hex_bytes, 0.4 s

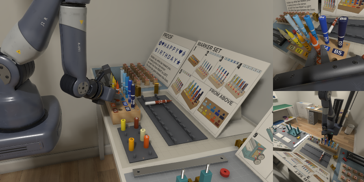R -72 352 741, 50 50 70, 81 0 -58, 14. Base. Camera 441, 1 41 91, 100 -2 0

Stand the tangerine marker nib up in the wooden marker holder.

7927F8844800800800FFF800800800
